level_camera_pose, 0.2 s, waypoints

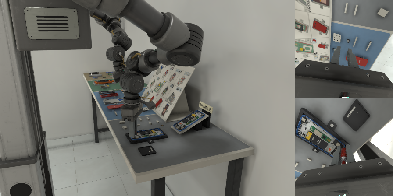R -58 389 801, 1 100 0, -29 0 -96, 15. L -95 298 1141, 32 94 15, -90 35 -26, 22. Base. Camera 430, 0 29 96, 100 0 0
R485597450501600500471500404015 L476574535532594515410535474022 B500500500

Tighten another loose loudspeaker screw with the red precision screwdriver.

R485598450500600500424500435000
